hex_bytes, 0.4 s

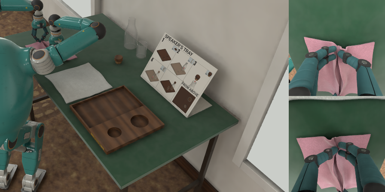R -426 1168 1718, -1 100 -1, -81 -1 -59, 0, tips 0 -6 141, 12 11 145, -12 10 145. L -569 1169 1890, -2 100 -1, 81 2 59, 2, tips 0 10 142, 12 -9 145, -12 -9 144. Base. Camera 1208, 6 64 76, 100 -9 0

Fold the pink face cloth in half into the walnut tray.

7FB8114BE800800800FFB8008008008007F27FA8008008007FC7EA4BA800800800FFF8007E07F18008167F080080F800800800800
